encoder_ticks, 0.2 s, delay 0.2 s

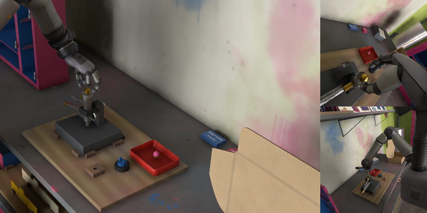R joints 142 10 26 111 102 62 -41, 490 -142 205, 7 1 -100, 38 -93 2, 38, tips 12 14 105, 20 64 105, 5 65 105, -8 34 55. Torso joints 825. Base. Camera -291 -1358 1003, 57 64 -51, 76 -64 4
3659,2156,2343,3307,3214,2757,1587,38,12,14,105,20,64,105,5,65,105,-8,34,55,825,0,0,2048

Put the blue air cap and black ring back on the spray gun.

3757,2210,2197,3493,2976,2660,1928,38,12,14,105,20,64,105,5,65,106,-8,34,55,825,0,0,2048
